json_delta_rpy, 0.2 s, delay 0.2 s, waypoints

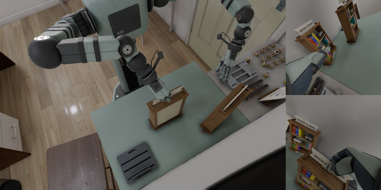R 500 3 290, 2 34 -94, 100 2 2, 0, tips 12 32 104, 19 45 105, 5 44 105, -8 36 47. L 439 366 142, -17 -25 -95, -82 57 -1, 25, tips 46 -87 63, 23 -121 81, 4 -129 86, -15 -122 82. Base. Camera 748 -182 891, -44 14 -89, 46 88 -9

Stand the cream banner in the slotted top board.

{"right": {"position": {"x": 0.0, "y": -0.1, "z": -1.9}, "rotation": {"roll": -0.1, "pitch": -1.2, "yaw": 0.5}, "grip": 0.01, "thumb": {"thumb_x": 1.0, "thumb_y": 15.5, "thumb_z": -6.0}, "index": {"index_x": -1.9, "index_y": -8.0, "index_z": -3.3}, "middle": {"middle_x": -0.3, "middle_y": -8.3, "middle_z": -4.1}, "ring": {"ring_x": 0.0, "ring_y": -0.9, "ring_z": 0.7}}, "left": {"position": {"x": -0.6, "y": 0.0, "z": 0.8}, "rotation": {"roll": -0.1, "pitch": -0.3, "yaw": 0.2}, "thumb": {"thumb_x": 0.8, "thumb_y": 0.1, "thumb_z": -0.1}, "index": {"index_x": 0.3, "index_y": 0.4, "index_z": 0.0}, "middle": {"middle_x": 0.0, "middle_y": -0.1, "middle_z": -0.1}, "ring": {"ring_x": -0.3, "ring_y": -0.1, "ring_z": -0.3}}, "base": {"forward": -0.1, "left": -0.6, "turn_left": 0.0}}
